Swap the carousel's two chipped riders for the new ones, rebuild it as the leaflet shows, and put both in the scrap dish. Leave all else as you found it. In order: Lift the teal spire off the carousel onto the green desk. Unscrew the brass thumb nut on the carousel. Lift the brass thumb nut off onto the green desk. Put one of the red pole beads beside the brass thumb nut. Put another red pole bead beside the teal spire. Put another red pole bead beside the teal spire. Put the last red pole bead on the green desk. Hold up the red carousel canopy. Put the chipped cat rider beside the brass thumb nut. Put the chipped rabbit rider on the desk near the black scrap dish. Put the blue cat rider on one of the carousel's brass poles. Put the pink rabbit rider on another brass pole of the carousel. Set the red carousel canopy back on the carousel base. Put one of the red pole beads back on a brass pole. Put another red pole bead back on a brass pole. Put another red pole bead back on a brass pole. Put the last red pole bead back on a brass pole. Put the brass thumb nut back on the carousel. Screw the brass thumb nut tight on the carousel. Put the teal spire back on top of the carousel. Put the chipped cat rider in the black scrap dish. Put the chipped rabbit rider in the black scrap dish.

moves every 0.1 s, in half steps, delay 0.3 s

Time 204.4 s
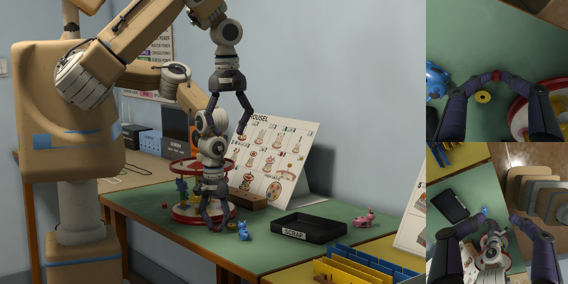C511 R507559615500600500403500478037t500473645i500527646e487472563 L496638666500600500417500556011t500514645i500486646e468535699

L496406502500502500500e504434516
L498396501500504500500e502426514
L497392499501504502500e497428514
L494394502501504502500e492432512
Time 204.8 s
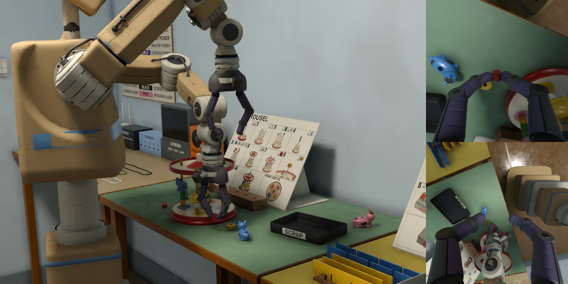C511 R507559615500600500403500478037t500473645i500527646e487472563 L496626666500600500418500557011t500514645i500486646e468529701

L491392510e485424517
L483404527499502503500e476420525
L472418547499504503500e467432544
L461440568501504502500e460456565
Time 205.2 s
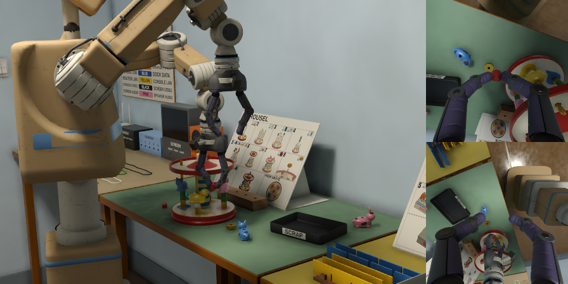C511 R507559615500600500403500478037t500473645i500527646e487472563 L496603667501600500419501559011t500514645i500486646e467512705

L452462583501504502500e454476578
L456488577e458492570
L465508562501502502500
L478520535501502502500
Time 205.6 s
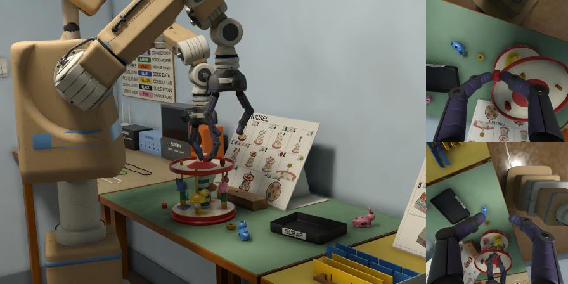C511 R507559615500600500403500478037t500473645i500527646e487472563 L488587681501600500421501561011t500514645i500486646e457497720

L490524513
L496518500
hold
hold
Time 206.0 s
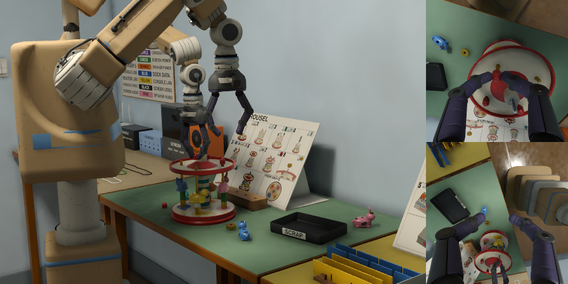C511 R506559615500600500403500478037t500473645i500527646e487472563 L483590690501600500422501562011t500514645i500486646e452498728

hold
L499498498t500485493i500523489
L499500498t500474486i500537478
L497502499t500467479i500546466
L497504499
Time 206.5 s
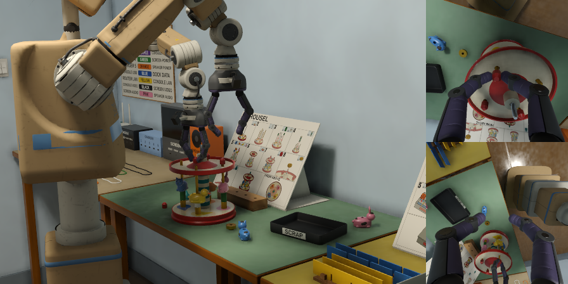C511 R506559615500600500403500478037t500473645i500527646e487472563 L483592690500600500422500562011t500514645i500486646e453500728

L497504499
L497506499
L497506499
L499508498
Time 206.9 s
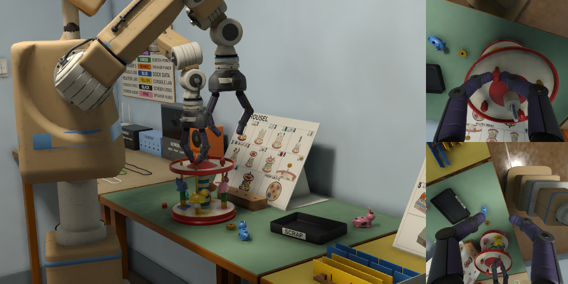C511 R507559615500600500403500478037t500473645i500527646e486472563 L483593690500600500422500562009t500512645i500486646e453500728

L499508498
L497506499
L497504497
L497502497
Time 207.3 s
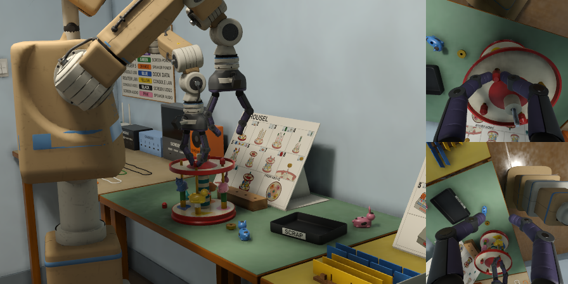C511 R507559615500600500403500478037t500473645i500527646e486472563 L483595690500600500422500562009t500512645i500486646e454502728

L497496499
hold
hold
hold
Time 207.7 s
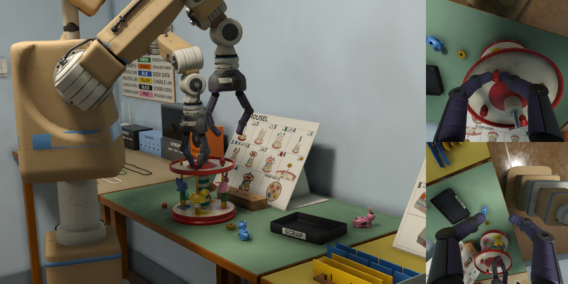C511 R506559615500600500403500478037t500473645i500527646e487472563 L483596690500600500422500562009t500512644i500486646e454503728

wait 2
L497500499
L497502499
L497504499
L497506499
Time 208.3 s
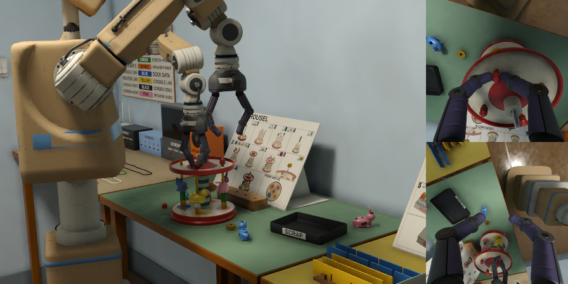C511 R507559615500600500403500478037t500473645i500527646e486472563 L483596690500600500422500562009t500512644i500486646e454503728

L497508499
L497510499
L497512499
L497514499
hold
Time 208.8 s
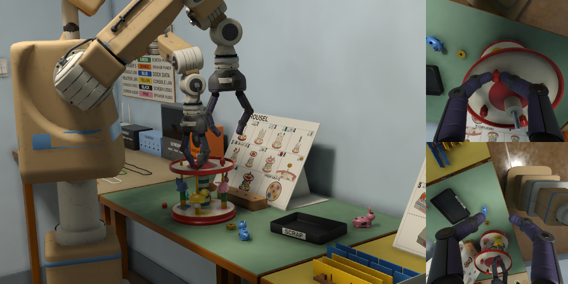C511 R506559615500600500403500478037t500473645i500527646e487472563 L483596690501600500422501562009t500512644i500486645e454503728

hold
L496506500
L496500500
L496500502
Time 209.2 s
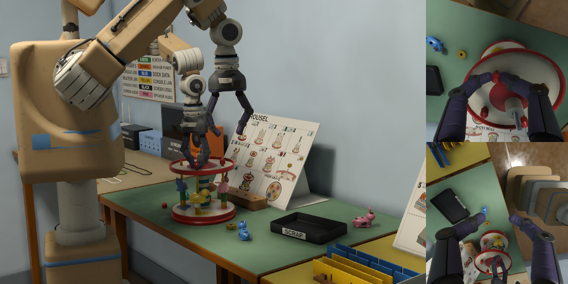C511 R506559615500600500403500478037t500473645i500527646e487472563 L483597690501600500422501562009t500512644i500486645e454503728

hold
hold
hold
L497498499500500500500
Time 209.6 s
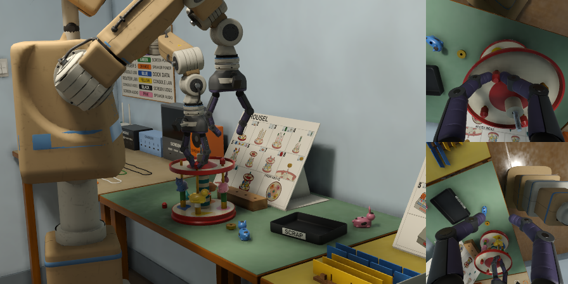C511 R507559615500600500403500478037t500473645i500527646e487472563 L483596690500600500422501562009t500512644i500486645e454503728

hold
hold
L497498499
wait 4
Lt500477487i500535479
Lt500493497i500512496
Lt500501500i500499500
Lt500503500i500497500
Lt500505500i500495500
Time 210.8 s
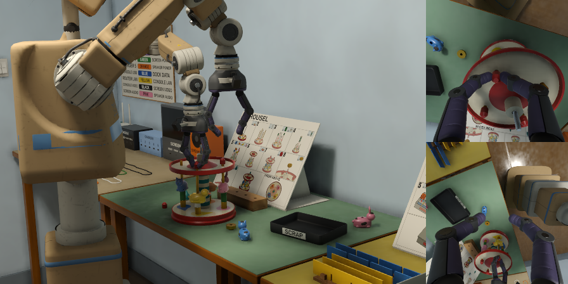C511 R507559615500600500403500478037t500473645i500527646e486472563 L483596690501600500422501562009t500512644i500486646e454503729

Lt500508501i500493500
Lt500508501
Lt500505501
L497492497
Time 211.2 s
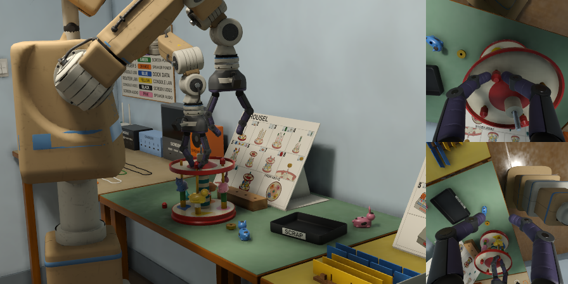C511 R507559615500600500403500478037t500473645i500527646e487472563 L483596690500600500422501562016t500516644i500483646e454503728

L497474497i500500501
L496456500500502500500
L490448508500510500500
L480450524501520502500e470456512
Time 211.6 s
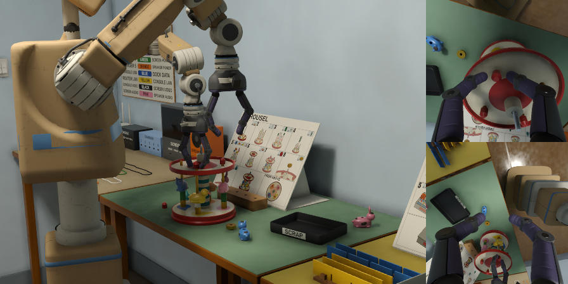C511 R507559615500600500403500478037t500473645i500527646e486472563 L483596690500600500422501562029t500523646i500477646e454503728

L463462550501530502500e452458531
L448474572500538500500e435478551
L441486581500542500500e426496561
L439494586501544502500
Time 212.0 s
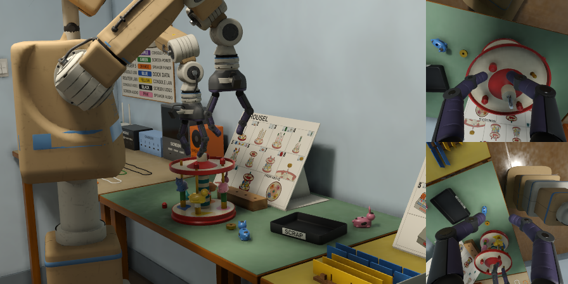C511 R507559615500600500403500478037t500473645i500527646e487472563 L481586692500600500427501568029t500523646i500477647e449496731

L438502585503544501500
L440512584503540501500
L444528578501528502500
L452544566501516502500
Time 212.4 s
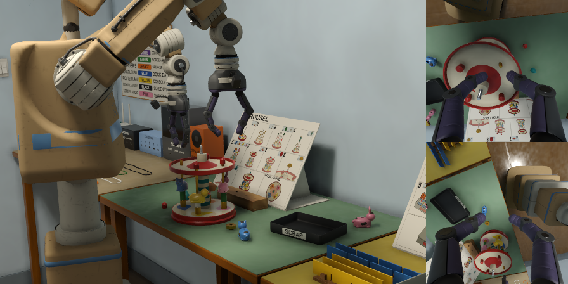C511 R506559615500600500403500478037t500473645i500527646e487472563 L469583710501600499451501587029t500523646i500477647e432493744

L467564544503508501500
L481580523
L492592508
L497600499e521568504
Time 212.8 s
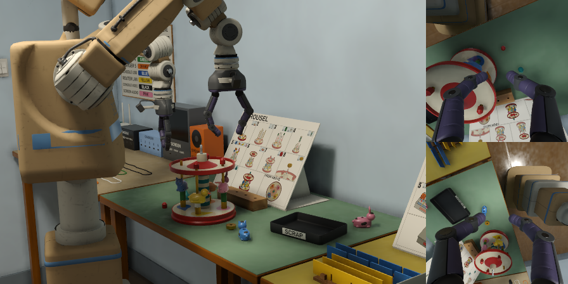C511 R506559615500600500403500478037t500473645i500527646e487472563 L456592728500600499473501596029t500523646i500477647e414505755

L498602496e522576501
L498594496
L500574496
L500552496
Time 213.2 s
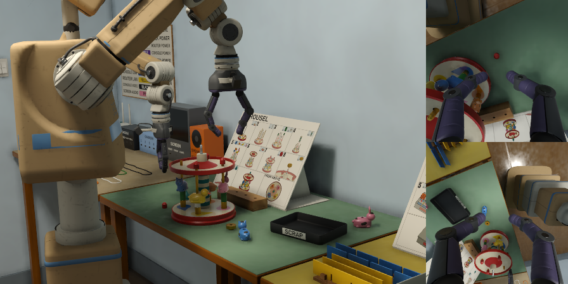C511 R507559615500600500403500478037t500473645i500527646e487472563 L454610730499600500473500596029t500523646i500477647e416514756

L500522496
L498504496
hold
hold
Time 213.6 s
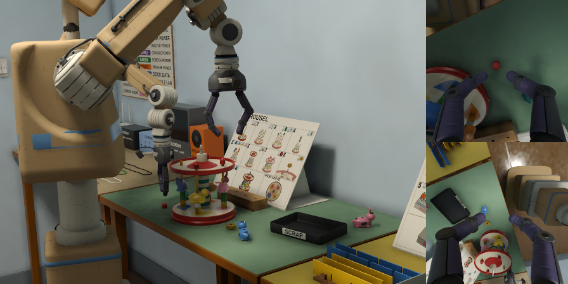C511 R507559615500600500403500478037t500473645i500527646e487472563 L454628730499600500473500596029t500523646i500477647e421524755

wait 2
L501496497
L503496497
hold
L498496496
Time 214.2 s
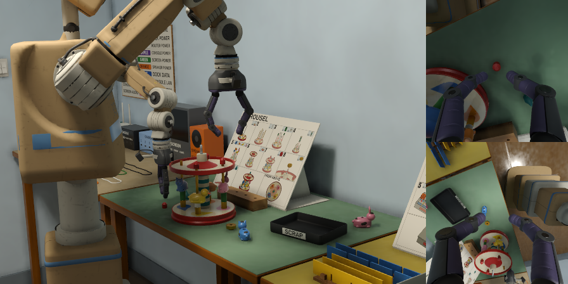C511 R507559615500600500403500478037t500473645i500527646e487472563 L454628730500600500473500596029t500523646i500477647e420525755

hold
hold
L497510499
L495532498e503528497
L495540498
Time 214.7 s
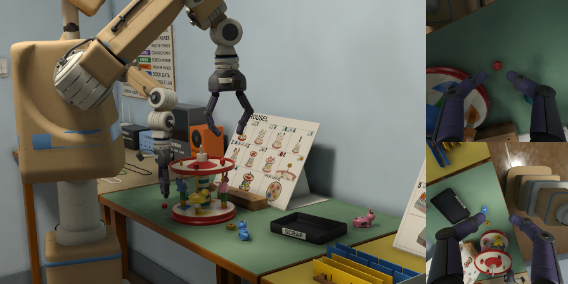C511 R507559615500600500403500478037t500473645i500527646e487472563 L455628730500600500473500596029t500523646i500477647e421525755

L497536497
L498522496
hold
hold
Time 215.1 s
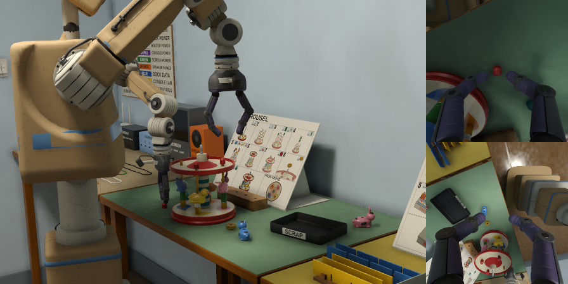C511 R507559615500600500403500478037t500473645i500527646e487472563 L454634730500600500473500596029t500523646i500477647e421529754

Li500502500
Lt500496501i500506500
hold
Lt500495500i500506499
Lt500494500i500506500
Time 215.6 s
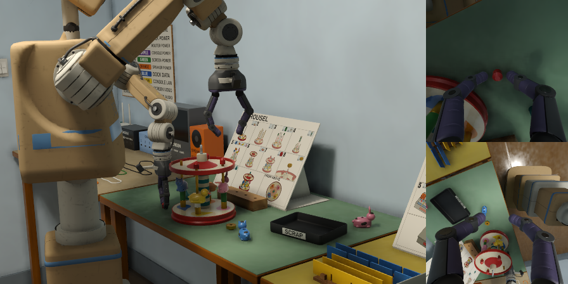C511 R506559615500600500403500478037t500473645i500527646e487472563 L454638730500600500473500596029t500523646i500478647e422531754

Lt500494500i500506500
Lt500495500i500505500
Lt500497499i500504498
Lt500493497i500511495
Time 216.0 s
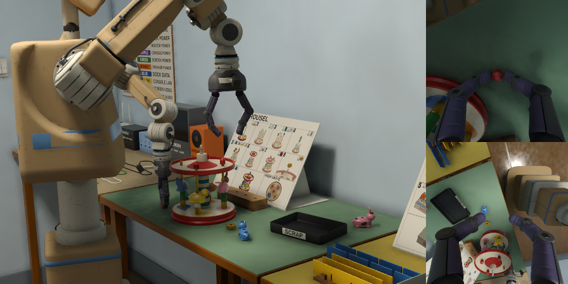C511 R507559615500600500403500478037t500473645i500527646e487472563 L454638730500600500473500596015t500517646i500485647e422531754

Lt500490495i500516492
Lt500489495i500516493
Lt500488495i500517493
hold
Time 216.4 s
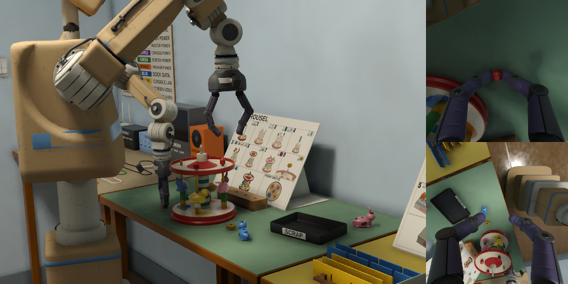C511 R507559615500600500403500478037t500473645i500527646e487472563 L454638730500600500473500596013t500515647i500486647e422531754

L499480498
L497456499
L497428497
L498406496500502500500
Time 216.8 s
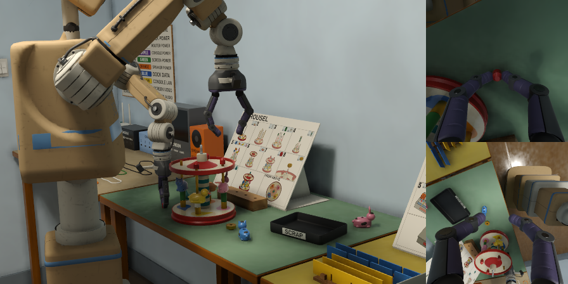C511 R506559615500600500403500478037t500473645i500527646e487472563 L454638730500600500473500596011t500515646i500487646e422531754

L499396498500504500500
L497396499501504502500
L500392496501504502500e491446499
L504392490e498436496
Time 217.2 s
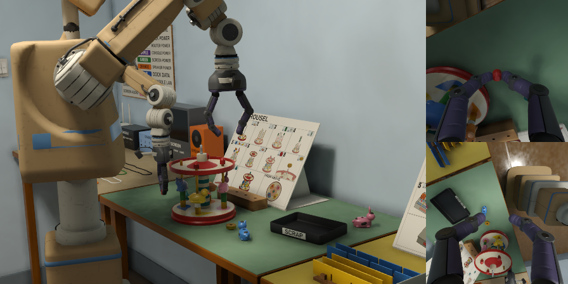C511 R506559615500600500403500478037t500473645i500527646e487472563 L454623730501600500474500596011t500515646i500487646e417524756

L514400477501504502500e516426487
L529412460e544422471
L544436440499504503500e566434461
L556460427
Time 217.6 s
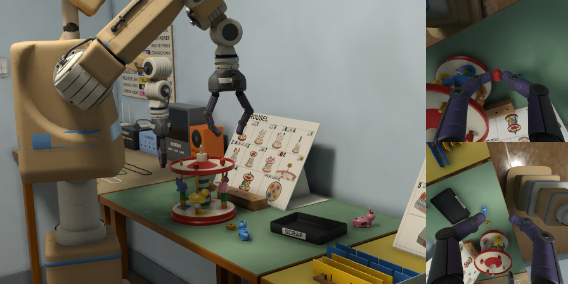C511 R506559615500600500403500478037t500473645i500527646e487472563 L455601729502600500476500597011t500515646i500487646e413513757

L553484430501502502500
L541506444500502500500
L525518466
L507522486
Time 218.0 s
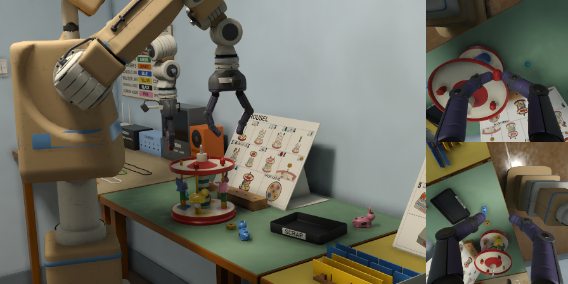C511 R507559615500600500403500478037t500473645i500527646e487472563 L464587718501600500479500598011t500515646i500487646e426499749

L498516496
L499506498
L498500496500502500500
hold
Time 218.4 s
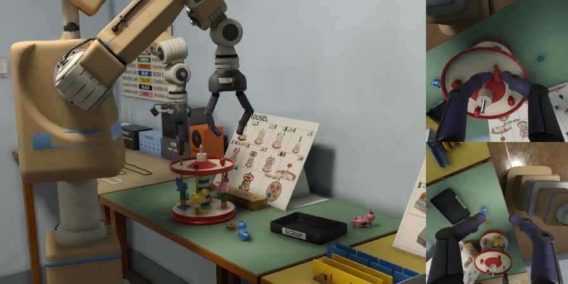C511 R507559615500600500403500478037t500473645i500527646e487472563 L471590710500600500480500598011t500515646i500487646e436500744

hold
hold
L497496499
hold
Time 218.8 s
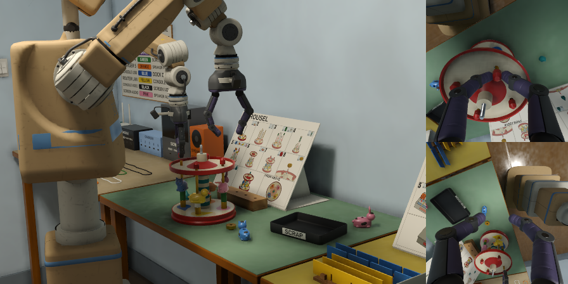C511 R507559615500600500403500478037t500473645i500527646e487472563 L471592710500600500480500598011t500515646i500487646e436500744

hold
L497498497
L497500497t500479490i500530484
L499502498t500468481i500543470
L501502497t500466478i500547465
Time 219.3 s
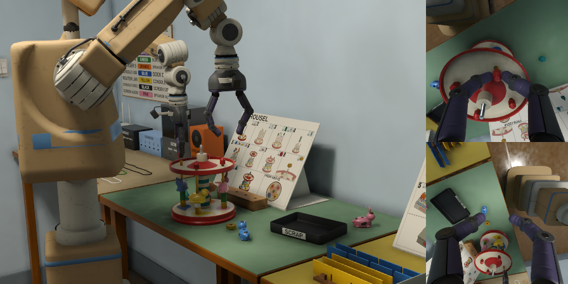C511 R507559615500600500403500478037t500473645i500527646e487472563 L471592710500600500481500598011t500515646i500487646e436500744

L500504496i500547464
L498504496
L499506498
L497506499
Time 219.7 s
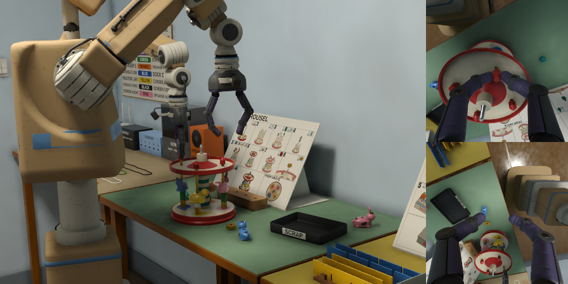C511 R507559615500600500403500478037t500473645i500527646e487472563 L471593710500600500481500598009t500513645i500487646e436501744

L497506497
L498508496
L499508498
hold
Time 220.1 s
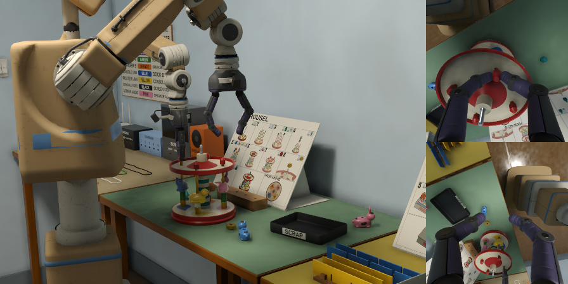C511 R507559615500600500403500478037t500473645i500527646e487472563 L471595710500600500481500598009t500513645i500487646e437502744

L498496496
hold
L499498498
hold
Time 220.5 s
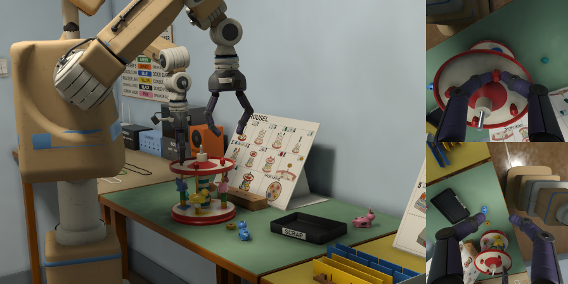C511 R506559615500600500403500478037t500473645i500527646e487472563 L471596710500600500480500598009t500513645i500487646e437503744

hold
hold
L497500497
L497502497
L498504496
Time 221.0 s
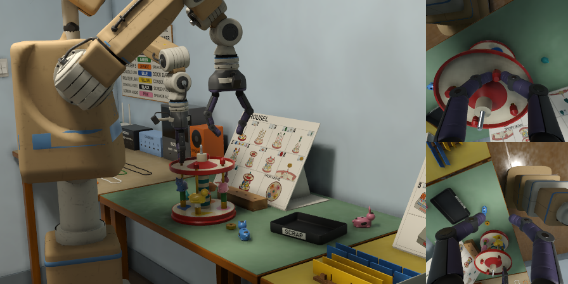C511 R506559615500600500403500478037t500473645i500527646e487472563 L471596710500600500480500598009t500513645i500487646e437503744

L499506498
L497508499
L497510499
L496512500t500469481
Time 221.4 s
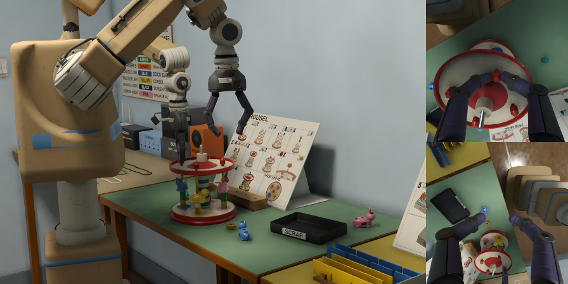C511 R506559615500600500403500478037t500473645i500527646e487472563 L471596710501600500480500598009t500513645i500487646e438503744

L495512498
L495514498
L496512500t500468480
L496506500
